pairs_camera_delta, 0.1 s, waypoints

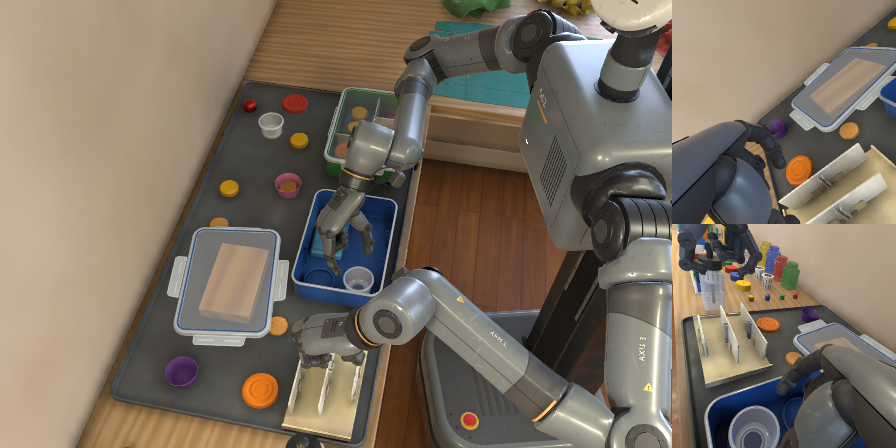R 27 62 1279, 25 81 53, -85 44 -28, 38, tips 17 9 124, 27 83 125, 6 44 75, -13 41 66. L -16 212 1085, -2 63 77, 98 16 -11, 30, tips 17 -15 108, 27 -78 109, 6 -44 75, -13 -41 66. Camera 1126, 0 -63 -78

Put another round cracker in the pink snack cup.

R: position x=+0 y=+1 z=+1 grip=+26 thumb thumb_x=+0 thumb_y=-19 thumb_z=-1 index index_x=+2 index_y=+20 index_z=-1 middle middle_x=+0 middle_y=+0 middle_z=-1 ring ring_x=+0 ring_y=+0 ring_z=-1 | L: position x=+0 y=+0 z=+1 grip=-1 thumb thumb_x=+0 thumb_y=+0 thumb_z=+0 index index_x=+0 index_y=+0 index_z=+0 middle middle_x=+0 middle_y=+0 middle_z=+0 ring ring_x=+0 ring_y=+0 ring_z=+0
